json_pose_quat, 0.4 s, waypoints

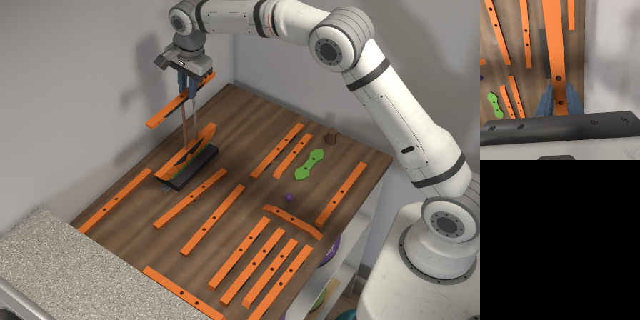R 738 -80 257, 10 -1 -99, 99 -11 10, 19. Base. Camera 106 820 1168, 32 -60 -73, -88 -48 0
{"arm": {"position": [0.738, -0.080, 0.257], "rotation": [0.037, 0.744, 0.666, 0.033], "gripper": 0.019}, "base": [0.000, 0.000, 0.000]}

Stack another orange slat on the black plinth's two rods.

{"arm": {"position": [0.737, -0.079, 0.245], "rotation": [0.025, 0.745, 0.666, 0.023], "gripper": 0.009}}
